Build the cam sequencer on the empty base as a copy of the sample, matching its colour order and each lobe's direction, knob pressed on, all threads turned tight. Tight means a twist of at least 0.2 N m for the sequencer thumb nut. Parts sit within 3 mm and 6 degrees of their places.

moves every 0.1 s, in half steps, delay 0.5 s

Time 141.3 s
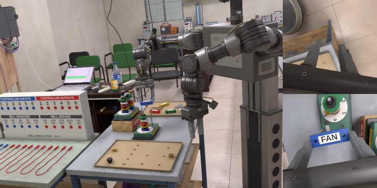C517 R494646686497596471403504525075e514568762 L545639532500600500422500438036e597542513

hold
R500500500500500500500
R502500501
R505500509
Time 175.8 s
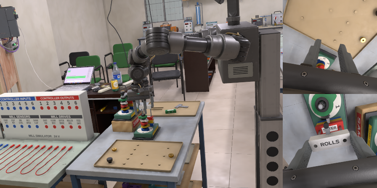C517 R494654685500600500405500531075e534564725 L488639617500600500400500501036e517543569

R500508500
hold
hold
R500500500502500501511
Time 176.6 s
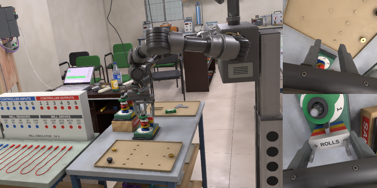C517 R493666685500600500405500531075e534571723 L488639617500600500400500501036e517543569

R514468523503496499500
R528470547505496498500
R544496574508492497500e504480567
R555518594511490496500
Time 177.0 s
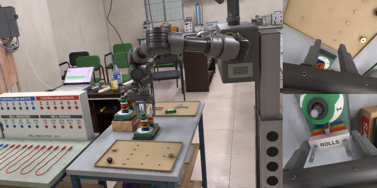C517 R493666685500600501405500531086e534571723 L488639616500600500400500501036e517543569

R557524599512488497500
R558524597512488497500
R558522597512488497500
R557522595512490497503e519498563
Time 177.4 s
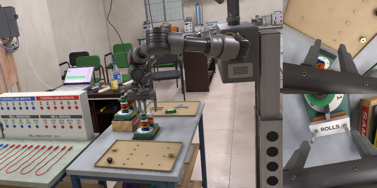C517 R499662695501600504404500527086e535567733 L488639616500600500400500501036e516543569

R557522595512490497500
R556522596512490497500
R556522596514488497500
R553522593513488499500
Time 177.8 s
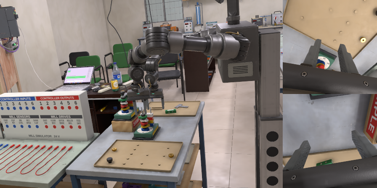C517 R512667716502599513402499518086e538567750 L488639617500600500400500501036e516542569

R551522588512490498500
R544520574509492500500e526508542
R532514553507494499500e517502527
R519508532504496500500
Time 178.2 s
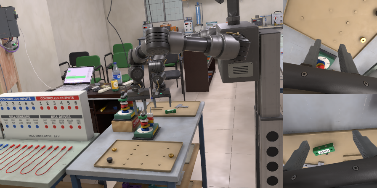C517 R524672737502597523401500510089e544568763 L488639617500600500400500501036e516543569

hold
hold
hold
R500500500
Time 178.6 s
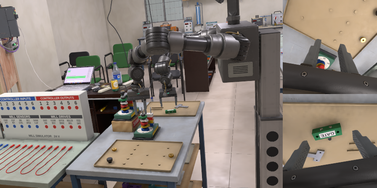C517 R534676752501595530400500504089e549569773 L488638617500600500400500501036e516542569

R500514500
R500538500502502501500
R500550500
R500546500e505546498
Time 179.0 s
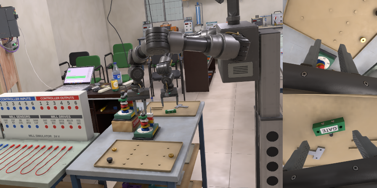C517 R535677754501595531400500503089e550570774 L488639617500600500400500501036e516542569

R500530500e509538504
R499512502500500500500e506520502
R500502500
hold
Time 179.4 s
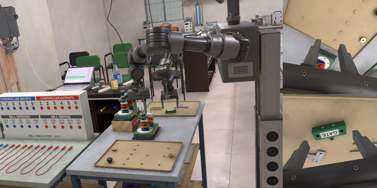C517 R535683754501595531400500504089e550575772 L488639617500600500400500501036e516542569

R501500498500500500469
hold
hold
hold
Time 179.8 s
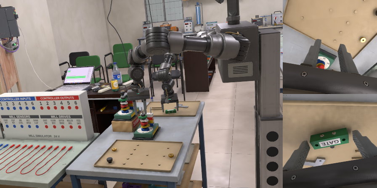C517 R535688754501595531400500504089e551580773 L488639617500600500400500501036e516543569

hold
hold
hold
hold
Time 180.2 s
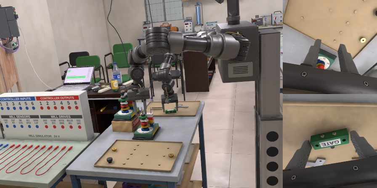C517 R535688754501595531400500504076e551580773 L488639617500600500400500501036e516542569

R494470493500490500500
R487444484500478500500
R479444469500458500500
R471458457500444500500
R464462452500436500500
R466466453500436500500e486466481
R465466450500434500500e487466484
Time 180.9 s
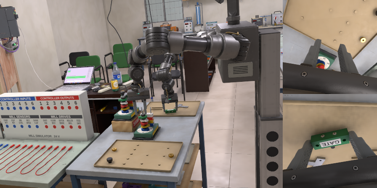C517 R534683753499595531400500498075e550576773 L488639617500600500400500501036e516542569

R467466451500436500500e491470490
R468466449500436500500e493470491
R468466449500436500500e496472494
R468466449500436500500e501470498
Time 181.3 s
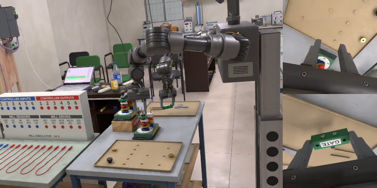C517 R527674744487595528409500458075e547569769 L488639616500600500400500501036e516542569

R468466449498436499500
R468464449497434501500
R469466450499436502500
R472466449500436500500
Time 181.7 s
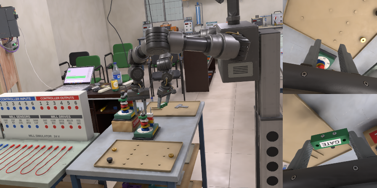C517 R520667733475595519440501420075e545562767 L488638617500600500400500501036e516542569

R470466448500436500500
R472468449500436500500e501474494
R472468449500436500500e498472488
R474470449500436500500e496480485
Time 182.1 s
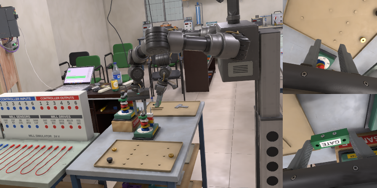C517 R513659722469595505484500401075e546557767 L488639617500600500400500501036e516542569

R472472449500434500500e493484482
R474480449498436499500e490488474
R474486449498436499500
R477492453499440502500
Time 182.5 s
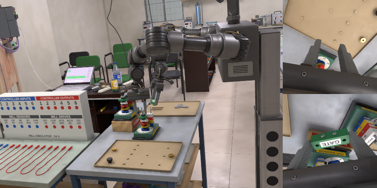C517 R506653711470595491532500405075e546552765 L488639617500600500400500501036e516543569

R481496459499446502500
R485502469500458500500
R488504477500470500500
R493504486499480502500
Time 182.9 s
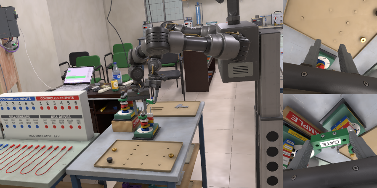C517 R500647700479595477572500431075e543549759 L488639617500600500400500501036e516543569

R496502494499488502500
hold
R501500498
hold
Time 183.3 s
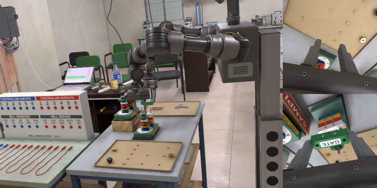C517 R496647692488595471592500462075e540549752 L488639616500600500400500501036e516543569

hold
R497500492501500498500
R496502483
R495502481
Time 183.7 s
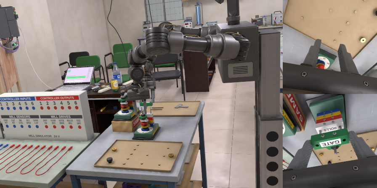C517 R495648691490595470595500469075e540550751 L488639617500600500400500501036e516543569

R496502483
R498502490
hold
R500504500
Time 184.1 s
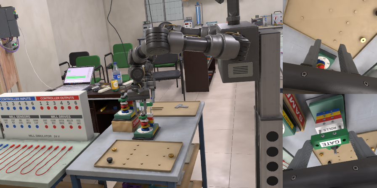C517 R495648689491595470595500469075e539550749 L488639617500600500400500501036e516543569

R500510500
R500518500
R500522500
R500534500
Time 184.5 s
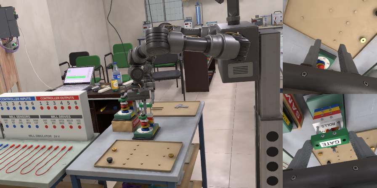C517 R494648686491595470595500469075e538551746 L488639616500600500400500501036e516543569

R500542500
R500534500
R502520501
hold
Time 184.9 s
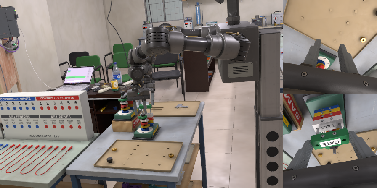C517 R494651686491595470595500469075e538553746 L488639617500600500400500501036e516543569

hold
hold
hold
R500502500500500500511
